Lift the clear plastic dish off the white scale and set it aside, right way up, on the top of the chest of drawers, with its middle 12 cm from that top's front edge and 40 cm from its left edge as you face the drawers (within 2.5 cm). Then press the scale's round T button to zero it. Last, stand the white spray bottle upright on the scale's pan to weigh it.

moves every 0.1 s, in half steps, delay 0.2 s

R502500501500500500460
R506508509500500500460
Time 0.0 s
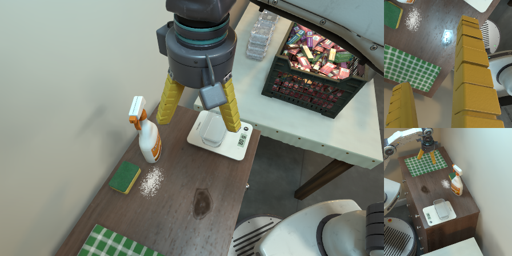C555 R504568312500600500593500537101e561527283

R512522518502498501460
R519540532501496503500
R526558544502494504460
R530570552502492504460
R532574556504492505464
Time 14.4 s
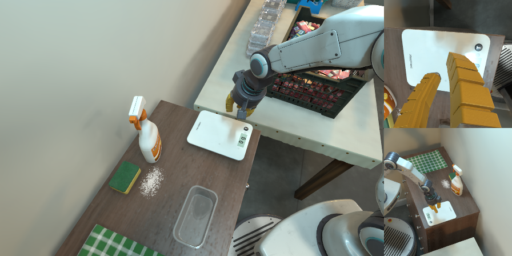C555 R536629364487597521599515492029e572532306

R429416474501498506536
R429416474502498508500
R429416474502498508500
R429418474500498507500
R424424473500498507500
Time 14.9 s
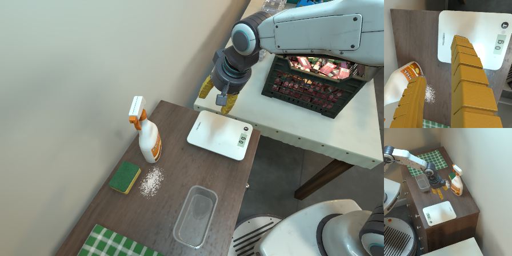C555 R517607357481595523598521495072e570528296

R417432473500498507500
R408442472497500508500
R401456472497500508500
R395472473497498508500
R397486474497498505500
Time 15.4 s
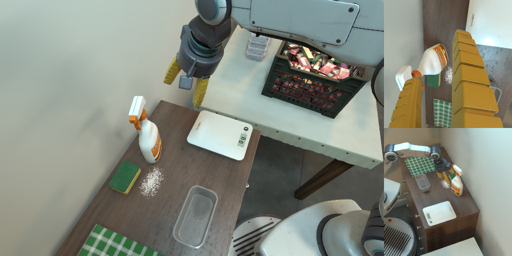C555 R495588350475594522596527495079e563530294

R406500478497500505500
R419508481497500505500
R441508487
R462506491
R482502495499500502500
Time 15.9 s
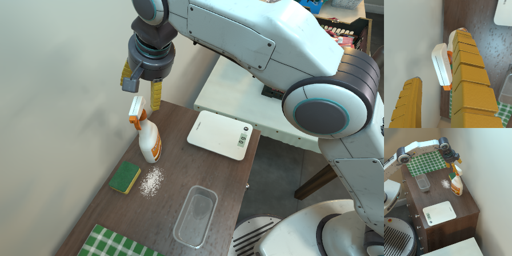C555 R471586345471594519595530495079e545544298

hold
hold
hold
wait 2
R503500502
hold
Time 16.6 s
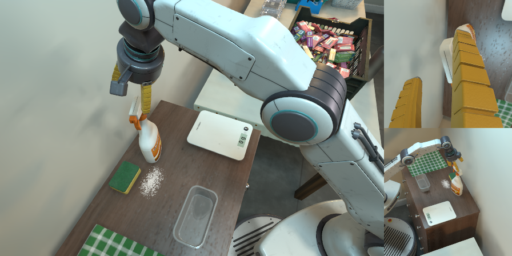C555 R467587344470594518595531495079e539550299

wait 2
R502512504
R499528504499500497500
R497542505498500496500
R495550504496498495500
R498548503496498495500
R498540503498500496481
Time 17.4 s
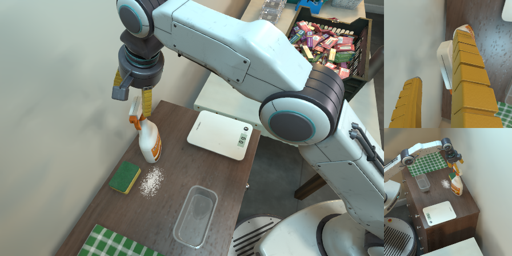C555 R466592344472594518595530495079e539551300

R495530504498500499500
R493520503498500499500
R494510501
hold
hold
